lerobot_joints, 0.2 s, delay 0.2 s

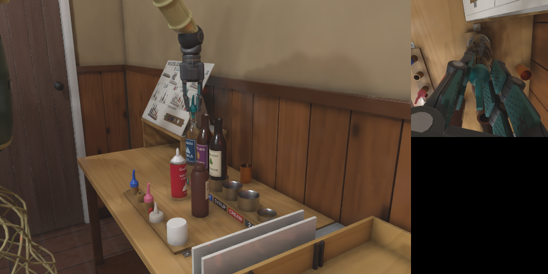R joints 135 17 23 99 -40 -48 -39, 771 -169 280, 1 0 -100, 96 -28 1, 25. Torso joints 714. Camera 364 -1266 481, 37 89 -26, 92 -39 -1
{"j1.pos": 134.8, "j2.pos": 17.4, "j3.pos": 23.4, "j4.pos": 99.4, "j5.pos": -40.0, "j6.pos": -47.5, "j7.pos": -39.1, "grip.pos": 22, "t1.pos": 713.7}

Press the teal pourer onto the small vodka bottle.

{"j1.pos": 135.2, "j2.pos": 17.4, "j3.pos": 23.2, "j4.pos": 99.8, "j5.pos": -40.0, "j6.pos": -47.3, "j7.pos": -39.0, "grip.pos": 38, "t1.pos": 713.1}
